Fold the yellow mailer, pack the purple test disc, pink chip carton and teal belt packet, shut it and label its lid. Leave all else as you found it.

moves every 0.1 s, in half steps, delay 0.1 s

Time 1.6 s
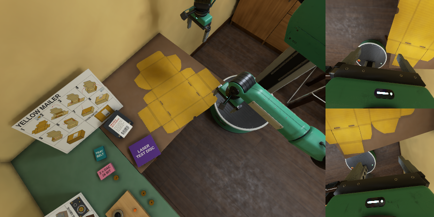C572 R535668406500600500442501581110e562569482 L564691315500600500441500581110e631635247

B535552419
B536553417
B538555413
B538555413
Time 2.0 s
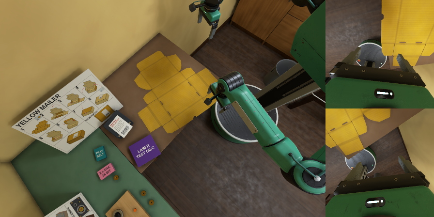C572 R547668412500600499463501593110e591569480 L554691317500600500462500593110e603635235

B539556412
B539557411
B539557410
B539556410
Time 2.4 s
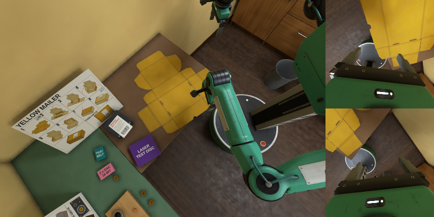C572 R561668415500600499488501599110e620569469 L543691321500600500487500599110e570635230

B539556411
B538556412
B537555415
B537554416
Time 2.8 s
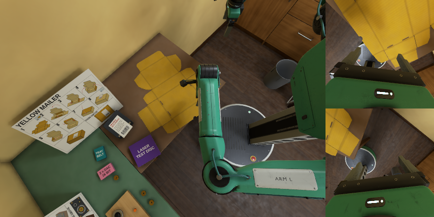C572 R575668415500600499513501599110e647569452 L534691329500600500513500599110e537635234

B535552419
B534551420
B533548424
B532546427
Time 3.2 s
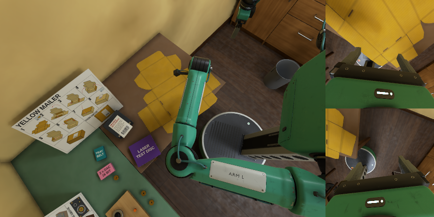C572 R587668411500600499536501593110e666569430 L527691337500600500536500593110e508635244

B529544431
B527541436
B525538441
B523536445
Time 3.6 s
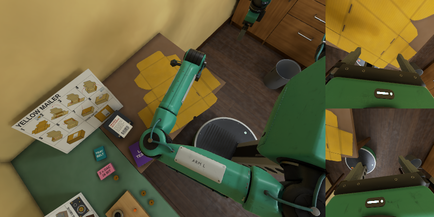C572 R597668406500600499553501585110e678569409 L524691345500600500553500585110e486635259

B520532451
B518528457
B516525462
B513521468
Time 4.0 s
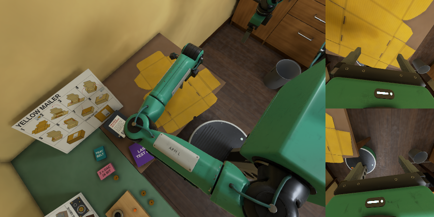C572 R603668402500600500565501576110e684569392 L522691351500600500564500577110e471635272

B510517473
B508513480
B505510486
B503505493
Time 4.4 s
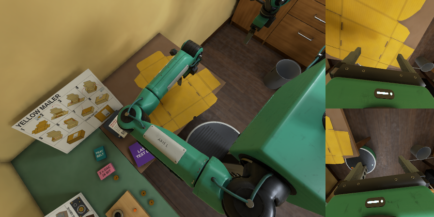C572 R606668399500600500570501571110e686569383 L521691354500600500570500572110e465635280

hold
hold
hold
hold
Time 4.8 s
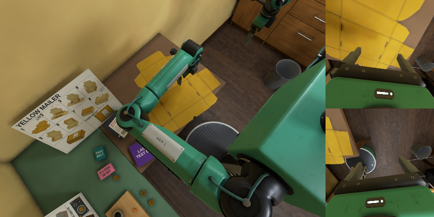C572 R606668399500600499570501571110e686569381 L521691355500600500570500571110e464635281

hold
hold
R500490498e498496504 L500490498e502492502
R502476498e500482504 L500476498e502478502
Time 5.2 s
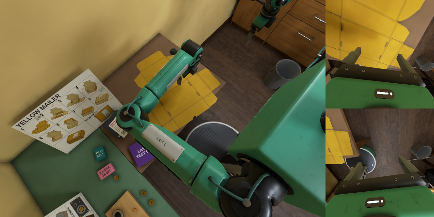C572 R606668399500600500570501571110e686569381 L521691355500600500570500571110e463635281

R502460498e500464504 L500460498e502462502
R500448496e498454502 L500448496e502452502
R500438496e500450498 L500440496e500448504
R500444496e500456500 L500446496e500452502
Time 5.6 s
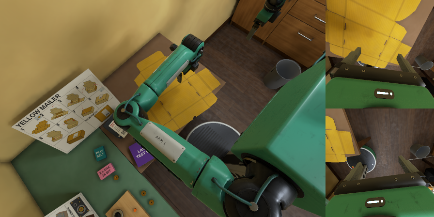C572 R606659399500600500570501571110e686561381 L521682355500600500570500571110e463628281

R500450496e500458502 L500452498e502456502
R500454496e498460504 L500454498e502456502
R500454498e498460504 L500454498e502456502
R500456496e498460504 L500454496e502456502
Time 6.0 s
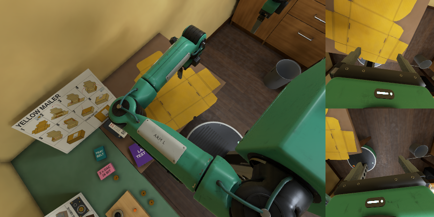C572 R606649399500600500570501571110e687552380 L521672355500600500570500571110e463618281

R500456496e498462504 L500456496e502458502
R500462496e498464506 L500462498e502462502
R500472498e495472510 L500474498e504470500
hold
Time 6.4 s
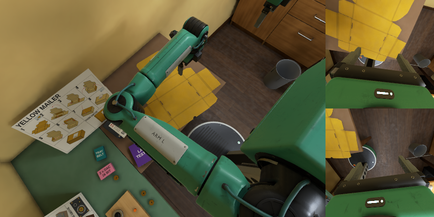C572 R606641399500600500570501571110e687543380 L521664355500600500570500571110e463610281

hold
hold
hold
hold
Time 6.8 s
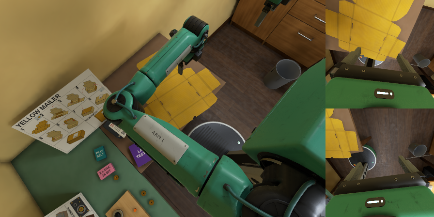C572 R606640399500600499571501571110e686541381 L521663355500600500570500571110e464608281

hold
L502498496500498498500
R500498496 L510500495501496492500
L521502493501492486500e498504496
L531502492502486478500e497508492
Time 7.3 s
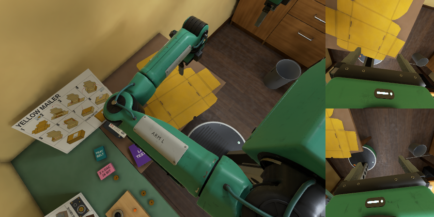C572 R606640399500600499570501571110e686541381 L523664354504600500569497573110e463609280

L539498491500480470500e495512488
L549496490499476464500e493520481
L557490492497470458500e492520477
L565482493496464450500e492526473
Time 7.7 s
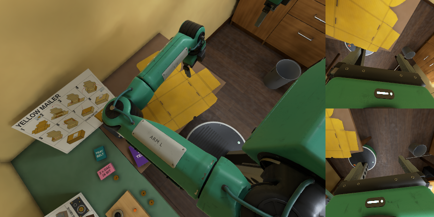C572 R606640399500600499570501571110e686541381 L532664353526597502555484582110e462611277

L567472495494460443500e490528467
L568460497489454437500e491532463
L562446503483448431500e491532461
L553432510477442426500e489536455
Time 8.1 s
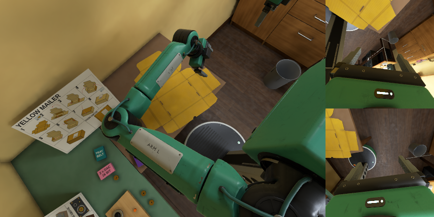C572 R606640399500600499570501571110e686541381 L546657353561579510517474595110e460616271

L537418519474438422500e490536451
L518410525466436417500e492538447
L495404534460432411500e494538443
L467406542453430404500e494540439
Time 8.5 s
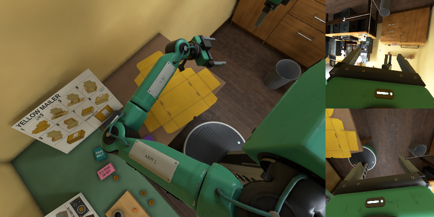C572 R606640399500600499570501571110e686541381 L552640358586540532465500594110e458623261

L434414545449430402500e495538437
L404428547443430398500e497538434
L378448543442432395500e501536432
L357478536438432391500e503536428
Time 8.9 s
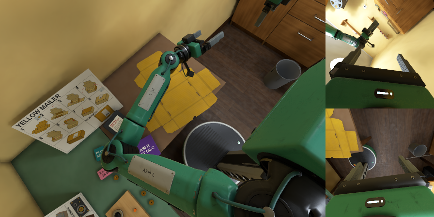C572 R606640399500600499570501571110e686541381 L537624368574499567449565557110e456629248

L340510524438432389500
L331542508436430387500
L333572486436430389500
L338602462436430391500e507520426
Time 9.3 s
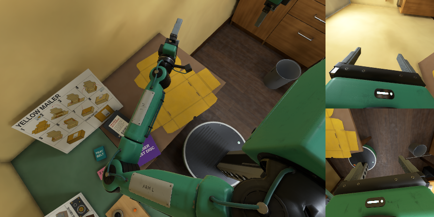C572 R606640399500600499570501571110e686541381 L503629372528495596505600503110e456635233

L354622437438430393500e511522429
L378634415441428399500e511516433
L405628403445430410500e508510444
L425616396448432418500e509508455
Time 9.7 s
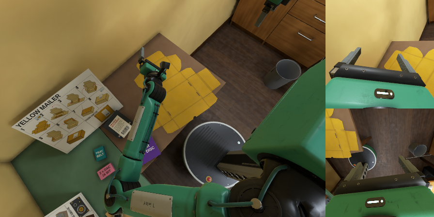C572 R606640399500600499570501571110e686541381 L475654358487533594575565487110e458638218

L447594402451436428500
L463572407456438439500
L477554408458442447500
L489544407459446453500e509510493
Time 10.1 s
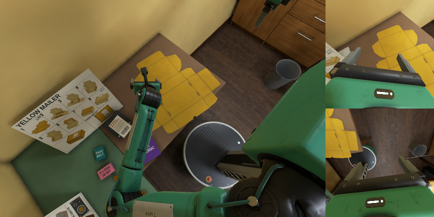C572 R606640399500600500570501571110e686541381 L465673338476570568597519514110e460640210

L499536408461452459500e509510493
L509530410463456463500e508510495
L512520415464460467500e506506496
L516512419466464471500e506506496
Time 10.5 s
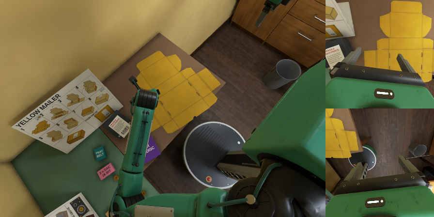C572 R606640399500600500570501571110e686541381 L466680320482591538590499544110e461641207

L518506425468470476500e506506496
L517502433471474480500e504506498
L516500441473478484500e504504498
L514496449477482486500e504504500
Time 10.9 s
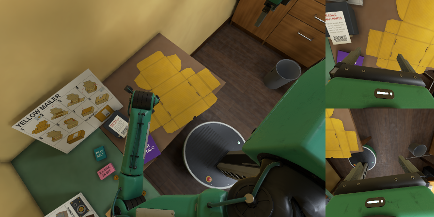C572 R606640399500600500570501571110e686541381 L469682305493599514578497563110e463642205

L511494459483486489500
L508496467486490493500
L506496476490494495500
L505496486494496498500
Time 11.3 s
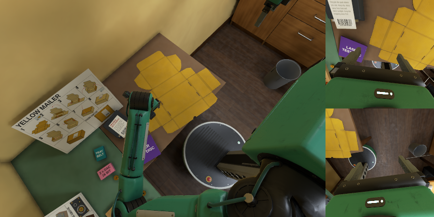C572 R606640399500600499570501571110e686541381 L472681297499600502571499570110e463643204

hold
hold
hold
hold
R496500494498504504500
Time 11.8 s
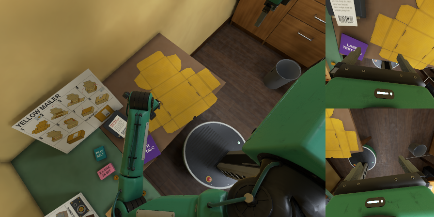C572 R606640399500600500570501571110e686541381 L472681296500600500570500571110e463643204

R487502489495510510500
R475506484491518515500e506518504
R463508479486526521500e506524506
R454508477482532527500e510532507
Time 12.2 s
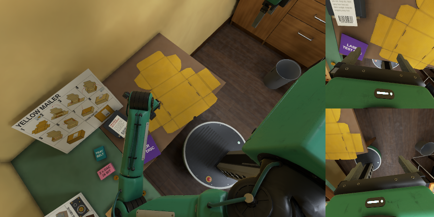C572 R602641397492600495576510564110e687543381 L472681296500600500570500571110e463643204

R442506474478540532500e516542507
R430502473471550536500e515550509
R422498474465556540500e515558509
R413490480457562543500e517566509
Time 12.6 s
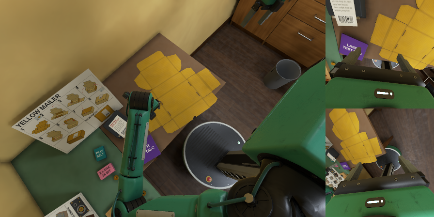C572 R589643392466593484586538534110e690550383 L472681296500600500570500571110e463643204

R409480485451570544500
R404470497440576546500
R405462509432580547500 L500500496
R410458525424584549500
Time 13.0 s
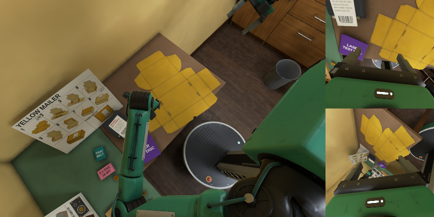C572 R570639390430569479571564471110e693564384 L472681296500600500570500571110e463643204

R419458540414586548500
R430464557406588549500
R443476570398588547500
R458492577392586546500
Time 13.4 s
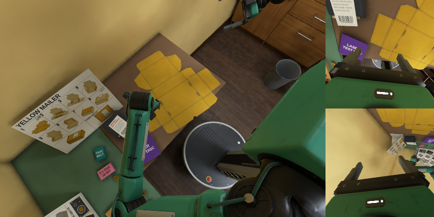C572 R554631400405533500513537408110e694583385 L472681296500600500570500571110e463643204

R470514580388584546500e478610500
R484542579384584546500e468612498
R493562570380586545500e460606499
R500582552380584543500e454598499
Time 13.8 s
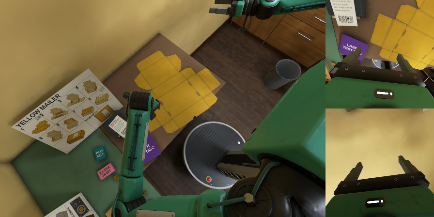C572 R548637417409518538458455421110e689604386 L472681296500600500570500571110e463643204

R506598533381584541500e448590498
R507604513383582537500e444582498
R507602490389580534500e442572500
R506594472398578529500e440560504
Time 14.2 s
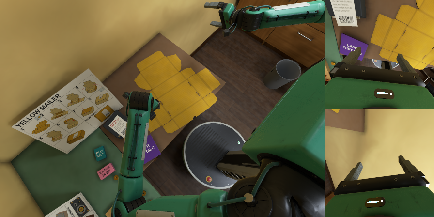C572 R548657423433541561457410513110e680623385 L472681296500600500570500571110e463643204

R505584458406574523500e441550506
R504572446414572518500e443542506
R505560436421570514500e445536506
R505548430429566507500e447528506
